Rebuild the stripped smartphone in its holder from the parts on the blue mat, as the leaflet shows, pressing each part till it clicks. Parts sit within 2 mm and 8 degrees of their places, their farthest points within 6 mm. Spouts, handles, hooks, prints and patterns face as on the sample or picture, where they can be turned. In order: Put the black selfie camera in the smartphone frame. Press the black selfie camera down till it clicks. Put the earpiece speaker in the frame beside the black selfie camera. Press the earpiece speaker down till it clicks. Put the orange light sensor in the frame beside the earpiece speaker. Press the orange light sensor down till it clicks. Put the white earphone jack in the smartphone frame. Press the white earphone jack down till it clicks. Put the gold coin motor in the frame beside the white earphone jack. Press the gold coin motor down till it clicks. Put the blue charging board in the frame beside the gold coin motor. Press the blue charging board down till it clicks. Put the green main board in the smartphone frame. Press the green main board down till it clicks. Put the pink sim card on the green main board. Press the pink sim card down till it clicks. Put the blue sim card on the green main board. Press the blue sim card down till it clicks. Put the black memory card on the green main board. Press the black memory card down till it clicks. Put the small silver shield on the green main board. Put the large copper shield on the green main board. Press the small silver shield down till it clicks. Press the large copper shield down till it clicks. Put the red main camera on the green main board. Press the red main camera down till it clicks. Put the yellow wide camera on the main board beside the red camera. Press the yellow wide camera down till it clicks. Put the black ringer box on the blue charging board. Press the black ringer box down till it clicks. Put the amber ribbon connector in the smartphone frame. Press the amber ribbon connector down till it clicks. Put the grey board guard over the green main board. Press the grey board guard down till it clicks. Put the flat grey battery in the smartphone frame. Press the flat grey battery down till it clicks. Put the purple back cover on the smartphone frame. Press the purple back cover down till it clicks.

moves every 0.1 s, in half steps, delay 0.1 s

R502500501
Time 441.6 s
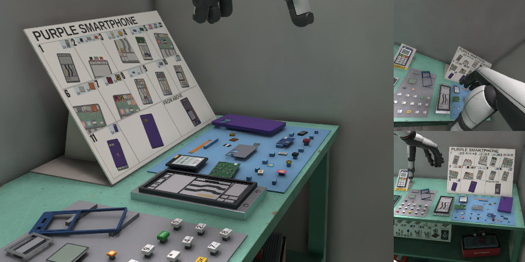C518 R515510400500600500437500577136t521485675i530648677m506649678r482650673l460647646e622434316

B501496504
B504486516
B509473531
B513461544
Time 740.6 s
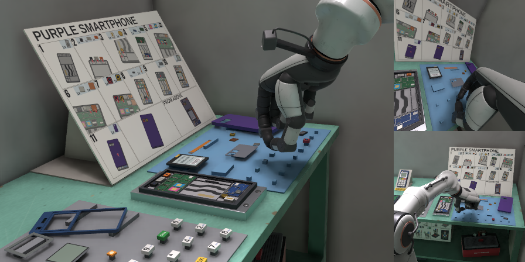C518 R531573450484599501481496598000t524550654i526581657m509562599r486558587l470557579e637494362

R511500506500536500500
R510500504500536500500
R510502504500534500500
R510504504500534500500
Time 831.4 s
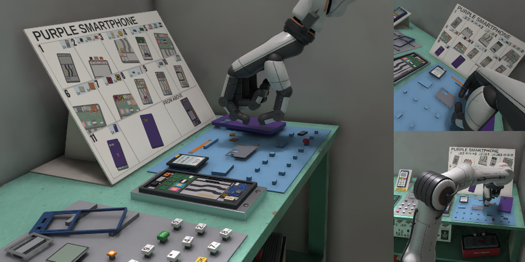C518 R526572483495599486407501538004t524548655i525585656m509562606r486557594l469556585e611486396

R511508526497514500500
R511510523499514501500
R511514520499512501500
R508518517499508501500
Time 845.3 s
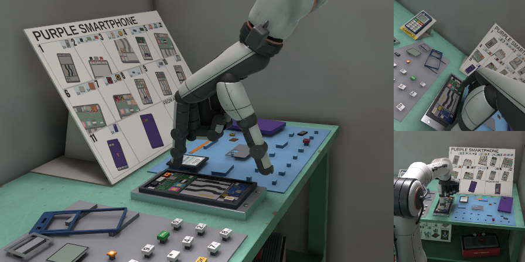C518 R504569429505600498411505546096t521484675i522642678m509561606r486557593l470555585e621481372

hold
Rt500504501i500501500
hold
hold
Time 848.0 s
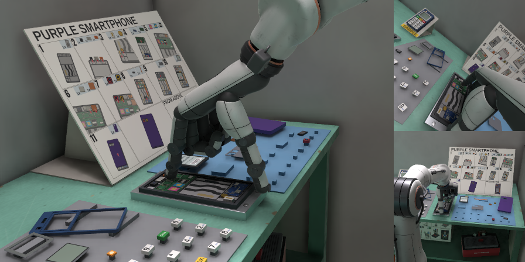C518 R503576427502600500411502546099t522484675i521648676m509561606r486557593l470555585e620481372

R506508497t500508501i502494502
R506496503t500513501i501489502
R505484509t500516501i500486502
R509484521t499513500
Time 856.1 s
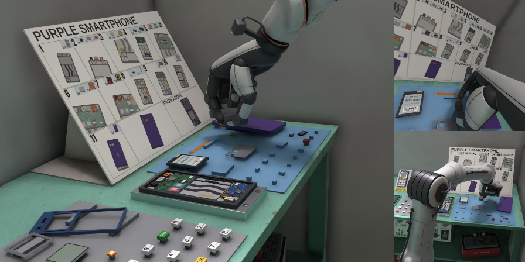C518 R510573487482598492449498586000t524551655i526580657m510562596r486558585l470557577e608486391

R478496451500532500500
R477498450499534499500
R477500447499534499500
R477500447500534500500
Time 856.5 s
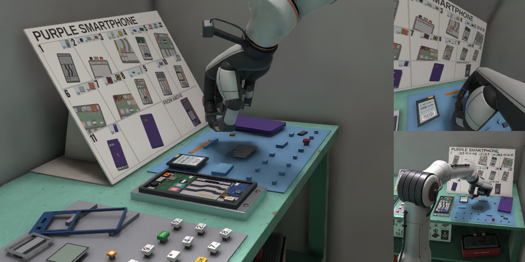C518 R505572476481598497473498596000t524551655i526580657m510562596r486558585l470557577e608484385

R476500449499534499500
R476500449500536497500
R476500449500536497500
R477500447499534499500
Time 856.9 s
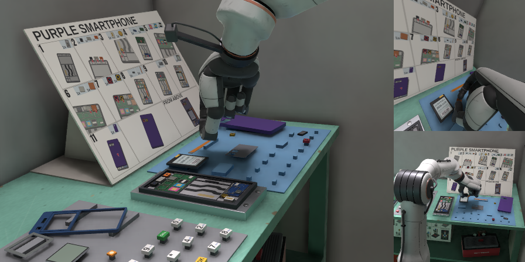C518 R499572465481598503500497600000t524551655i526580657m510562596r486558585l470557577e605484382

R476500446497534500500
R476502446499534499500
R476504449499534499500
R476506446499536499500
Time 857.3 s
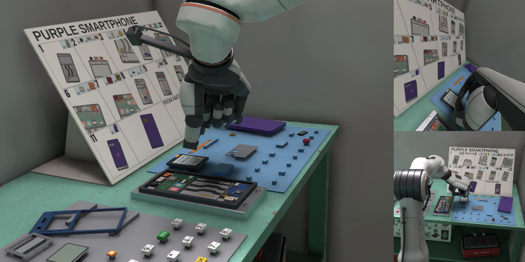C518 R494572454481598508526497597000t524551655i526580657m510562596r486558585l470557577e598486380

R476506446497536500500
R477512447496532498500
R478518451496526498500
R484522466499516499500
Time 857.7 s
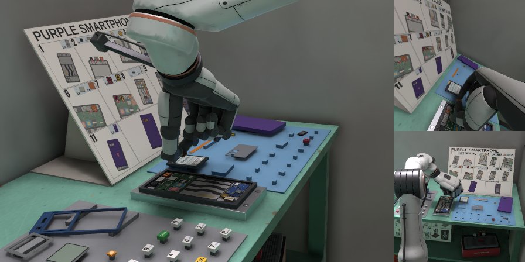C518 R488574442484598512551498586000t524551655i526580657m510562596r486558585l470557577e584492379

R495520483499506499500
R500512494
R501504499497500500500
hold
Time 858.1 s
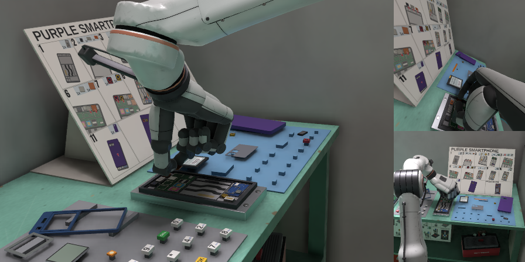C518 R487577439485598513554497584000t524551655i526580657m510562596r486558585l470557577e582493379

hold
hold
R503504500500504500500
R504510502500508500500
R503514500
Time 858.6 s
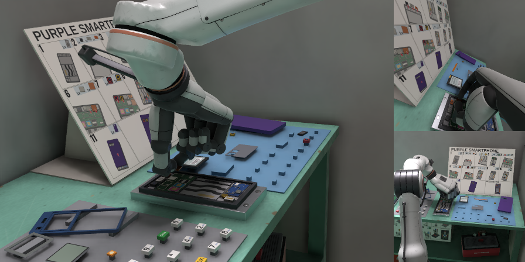C518 R487578439485598512556498583000t524551655i526580657m510562596r486558585l470557577e580494379

R503512500
hold
hold
hold
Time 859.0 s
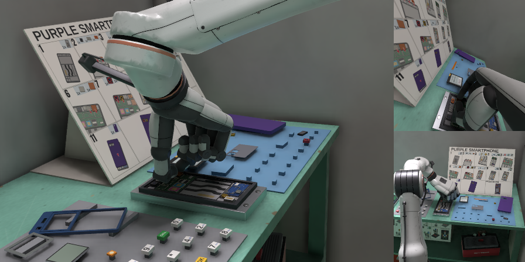C518 R487580440485598513557498582000t524551655i526580657m510562596r486558585l470557577e580494379

R501500501t500502499i500498499
Rt500501500i500499500
Rt500499500i500501500
Rt500498500i500502500
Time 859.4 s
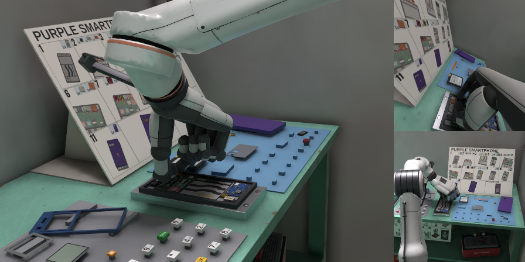C518 R487580440485598512557498582000t524551655i526580657m510562596r486558585l470557577e580495379

Rt500497500i500503500
Rt500496501
Rt500496501i499502500
Rt500496501
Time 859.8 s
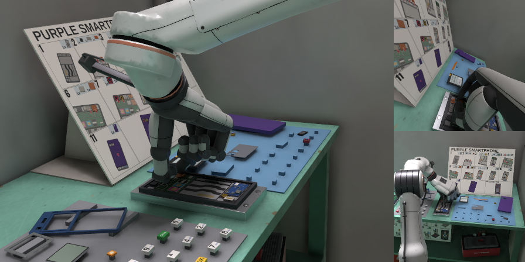C518 R487580440485598512557498582002t524550654i526583657m509562596r486558585l470557577e580495379

Rt500496501
Ri500501500
Rt500497501
hold
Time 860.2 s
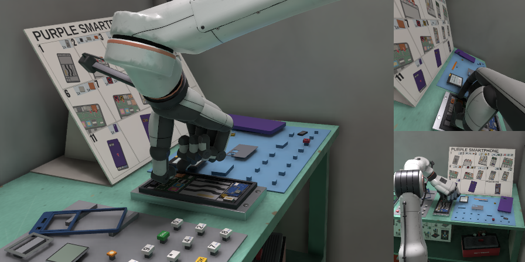C518 R487580440485598512557498582005t524547654i525584657m510562596r486558585l470557577e580495379

hold
R503492500
R501482499
R495462491494500497500t500501500i500501499m500500502r500500502l500499502
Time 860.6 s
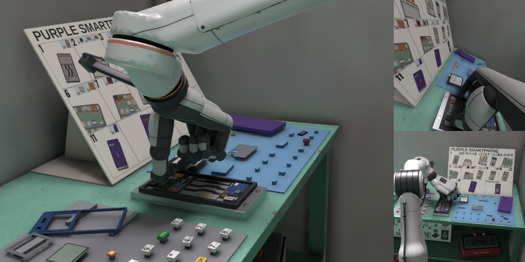C518 R487579440486598512557498582007t524545655i525584657m509562596r486558585l470557577e580494379

R485448478490500493500t500503500m500499505r500500503l500498503
R473456460485500490500m499499507r499501505l500498505
R465474443482500487500t500502500m499499505r499501504l501499504
R467486443483500488500m500500503r500500503
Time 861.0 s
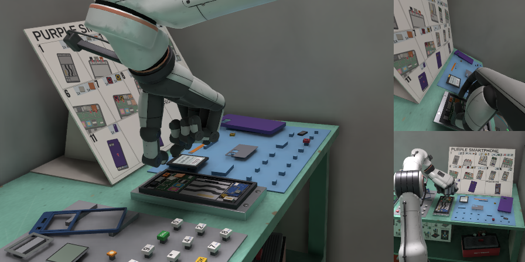C518 R484571434490599506557501582005t524547655i525586656m509561600r486558588l469556580e576497379

R476494454487500493500m500501503r500499502l501500502
R484496469492500497500i500499500r500499502
R492498483496500498500r500499502l500500502
R496498493r500499502l500500501
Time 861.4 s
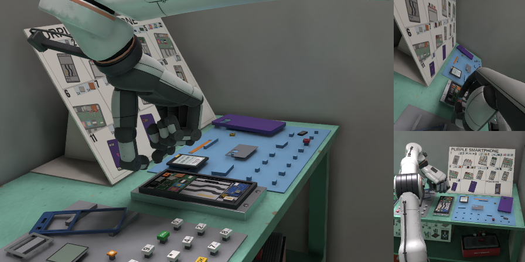C518 R478569423497600496557505582005t524548655i525586657m509562605r486558592l470555584e567504378

hold
R503498500
hold
hold
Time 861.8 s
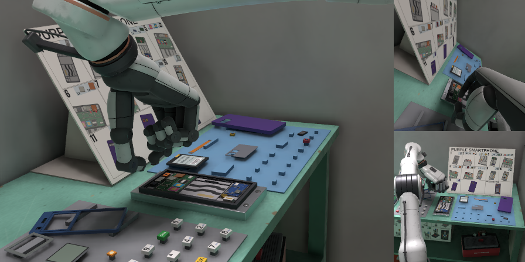C518 R478570422497600496557505582004t524548655i525585657m509562605r486557594l469555585e567504378

hold
hold
hold
R503498503
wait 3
Rt500495500i499505500
Rt499489501i498511500
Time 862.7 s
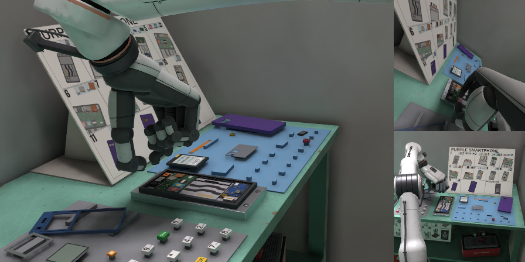C518 R478570423497600496557505582004t524548655i525585657m509562605r486557594l469555585e567504378

Rt499485500i498515500
Rt495483509i497517510
Rt497485516i498517520
Rt499486518
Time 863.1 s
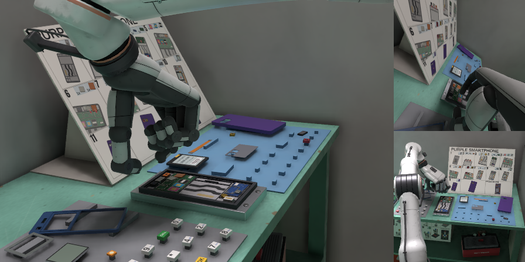C518 R478570423497600496557505582032t522530660i522604663m509562605r486557594l469555585e567504378

Rt503482513i500514510
Rt501482506i500517503
Rt501483502i500520501
Rt499482500i500518500
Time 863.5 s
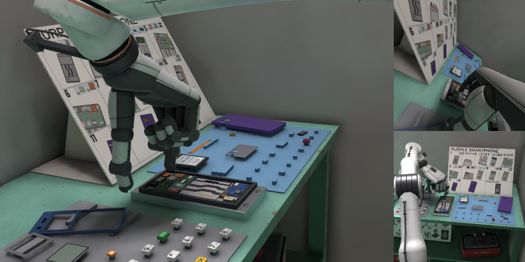C518 R478570423497600496557505582060t523511677i521622678m509562605r486557594l469555585e567504378

R500500500t501481499i500513500
R497512500t499483498i500512499
R494522500i500508498
R497522500
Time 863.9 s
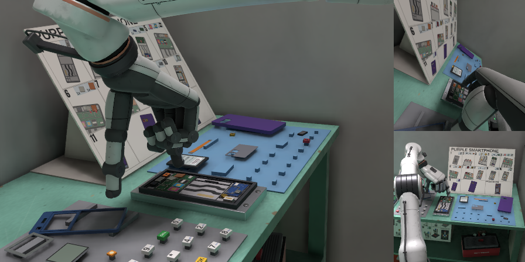C518 R477571423497600496557505582094t522488676i521643678m509562605r486557594l469555585e566504379

R501514501
Ri500504499
R503500500
Ri500504498
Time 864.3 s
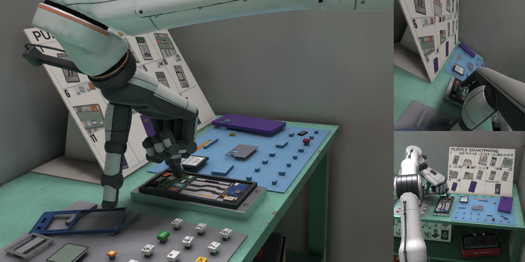C518 R477574423497600496557505582099t521484675i521646677m509562605r486557594l469555585e566505379

Ri500501499
Ri500501500
hold
hold
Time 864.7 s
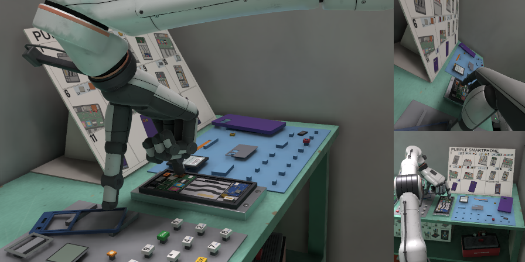C518 R477574423497600496557505582100t521484675i521649676m509562605r486557594l469555585e566505379

R501498501500498500500
R500498503500496500500
R498498504500496500500
R500498503500496500500
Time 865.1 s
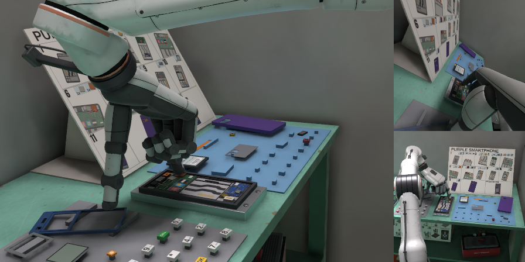C518 R476574423497600496556505583100t521484675i521649676m509562605r486557594l469555585e566505379

hold
R501496501
R501492501
R503486500
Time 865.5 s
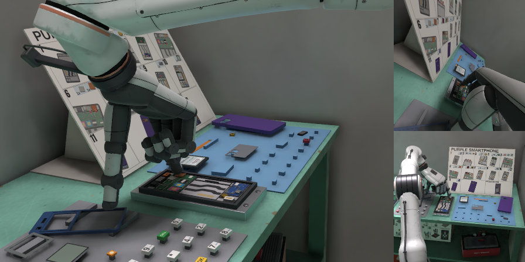C518 R476574423497600496554505584100t521484675i521649676m509562605r486557594l469555585e566505379

R506478497
R507474496
R510482496
R510490496
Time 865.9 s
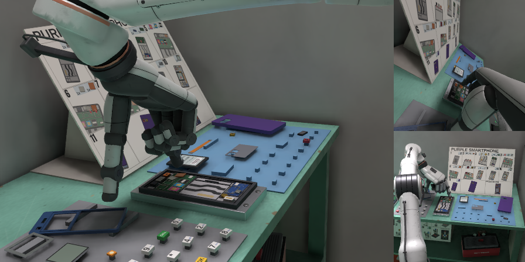C518 R477570423497600496554505584100t521484675i521649676m509562605r486557594l469555585e567504378

hold
hold
Rt500503501i500497501
Rt500504501i500496501
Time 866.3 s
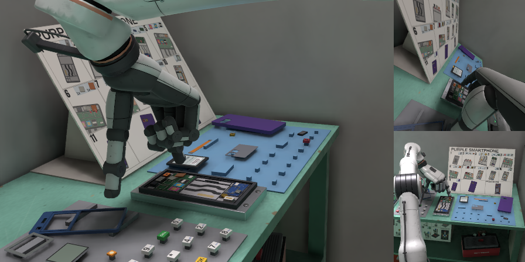C518 R478569422497600496554505584100t521484675i521648676m509562605r486557594l469555585e568503378

Rt500516504i500485504m500500497r500501497l501501497
Rt500502501i500498501m500500501r500501500l501500500
Ri500502500m500500501r500500501
hold
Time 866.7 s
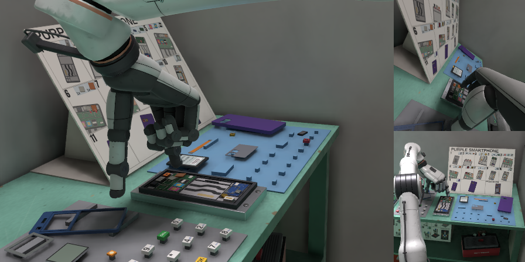C518 R478569422497600496554505584087t521493678i521641679m509562605r486558593l470556584e568503378

hold
hold
R499496493
R496496487
R496498484
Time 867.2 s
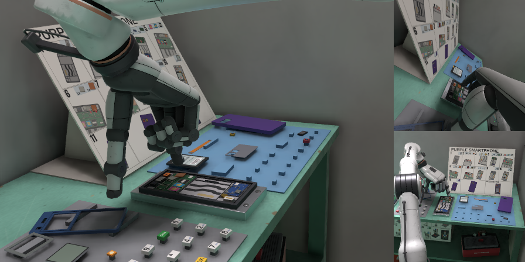C518 R477569421497600496555505584093t521489676i521645677m509562605r486557594l470555585e567504377

R496500487
hold
hold
hold
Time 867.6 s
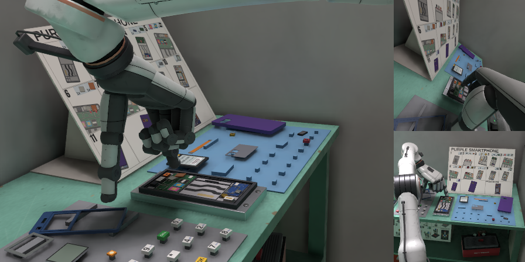C518 R476569419497600496554505584093t521489676i521645677m509562605r486557594l470555585e566504377

hold
hold
R499502501t500496499i500503499
R493508501i500504499
R493516501
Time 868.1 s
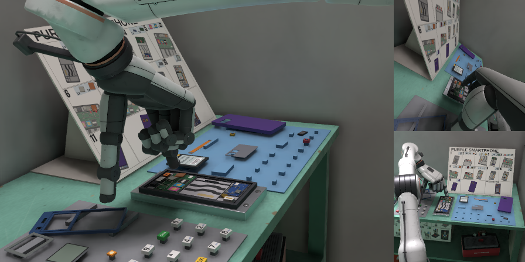C518 R475570419497600496554505584098t521485676i521647677m509562605r486557594l470555585e566505377

R496520501
R499516501
R500510500
R501506501
